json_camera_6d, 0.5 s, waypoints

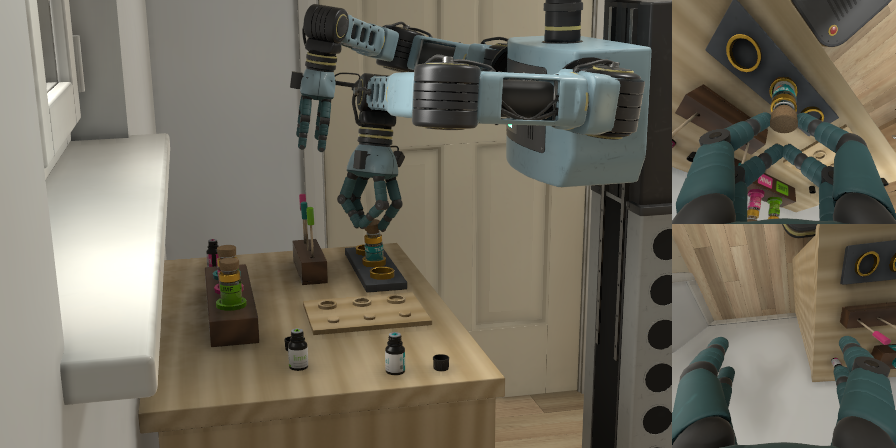R -49 -168 1838, -14 96 25, 7 26 -96, 112, tips 19 -66 131, 19 66 131, -19 66 131, -19 -66 131. L 54 -3 1626, -9 99 10, 81 13 -58, 23, tips 19 19 131, 19 -20 131, -19 -7 127, -19 5 126. Base. Camera 522, -3 -96 -26
{"right": {"position": [-0.049, -0.168, 1.838], "rotation": [0.988, 0.118, 0.100, 0.066, 0.261, -0.963], "gripper": 0.112, "thumb": [0.019, -0.066, 0.131], "index": [0.019, 0.066, 0.131], "middle": [-0.019, 0.066, 0.131], "ring": [-0.019, -0.066, 0.131]}, "left": {"position": [0.054, -0.003, 1.626], "rotation": [0.583, -0.024, 0.812, 0.807, 0.131, -0.575], "gripper": 0.023, "thumb": [0.019, 0.019, 0.131], "index": [0.019, -0.020, 0.131], "middle": [-0.019, -0.007, 0.127], "ring": [-0.019, 0.005, 0.126]}, "base": [0.000, 0.000, 0.000]}

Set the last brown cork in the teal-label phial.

{"right": {"position": [-0.049, -0.168, 1.838], "rotation": [0.988, 0.118, 0.100, 0.066, 0.262, -0.963], "gripper": 0.112, "thumb": [0.019, -0.066, 0.131], "index": [0.019, 0.066, 0.131], "middle": [-0.019, 0.066, 0.131], "ring": [-0.019, -0.066, 0.131]}, "left": {"position": [0.057, -0.002, 1.632], "rotation": [0.559, 0.149, 0.816, 0.807, 0.128, -0.576], "gripper": 0.008, "thumb": [0.019, 0.005, 0.126], "index": [0.019, 0.003, 0.121], "middle": [-0.019, 0.001, 0.123], "ring": [-0.019, -0.002, 0.123]}, "base": [0.000, 0.000, 0.000]}
